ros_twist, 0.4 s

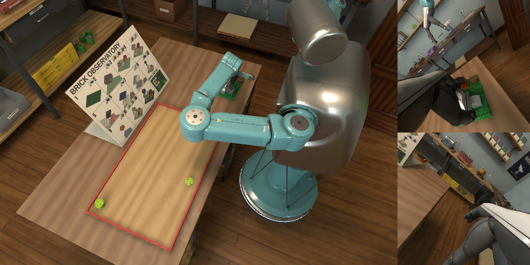R 419 -420 204, 0 0 -100, 98 -20 0, 96, tips 15 -12 123, 21 106 124, 4 106 125. L 402 -45 91, 0 0 -100, -22 98 0, 25, tips 15 -19 124, 15 -75 126, 7 -43 73. Base. Camera 229 743 888, 21 -51 -83, -92 -40 1

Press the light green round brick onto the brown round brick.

right_twist: {linear: {x: 0.000, y: 0.000, z: 0.000}, angular: {x: 0.00, y: 0.00, z: 0.00}}
right_gripper: {position: 0.096}
right_thumb: {thumb_x: 0.000, thumb_y: 0.000, thumb_z: 0.000}
right_index: {index_x: 0.000, index_y: 0.000, index_z: 0.000}
right_middle: {middle_x: 0.000, middle_y: 0.000, middle_z: 0.000}
left_twist: {linear: {x: 0.050, y: 0.234, z: -0.001}, angular: {x: 0.00, y: 0.00, z: 0.65}}
left_gripper: {position: 0.025}
left_thumb: {thumb_x: 0.000, thumb_y: 0.000, thumb_z: 0.000}
left_index: {index_x: 0.000, index_y: 0.000, index_z: 0.000}
left_middle: {middle_x: 0.000, middle_y: 0.000, middle_z: 0.004}
cmd_vel: {linear: {x: 0.000, y: 0.000}, angular: {z: 0.000}}
